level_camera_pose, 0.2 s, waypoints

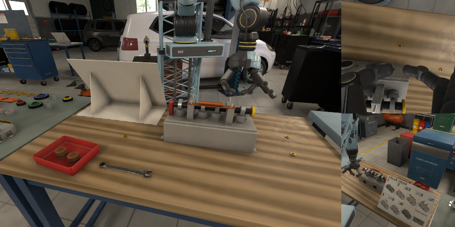R 285 256 658, 0 100 -2, 99 0 -17, 17, tips 0 -22 158, 30 123 159, 0 19 160, -30 124 157. Base. Camera 394, 0 47 88, 100 0 0
R571564414500600498599500483017t500500500i500500500m500500500r500500500 B500500500

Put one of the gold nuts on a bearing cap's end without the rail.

R573569416500600498599500489017i500502498
